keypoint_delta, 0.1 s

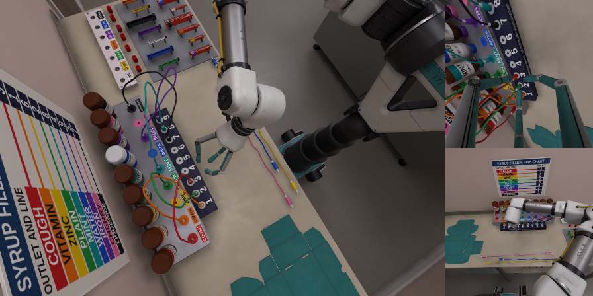R -10 652 125, -43 86 -29, 87 30 -39, 32, tips 0 -23 200, 19 11 199, -19 11 200. Base. Camera 784, 6 96 26, 100 -7 0

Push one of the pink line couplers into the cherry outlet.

R533483559502505526497514554t500500500i500500500m501499500 B500500500
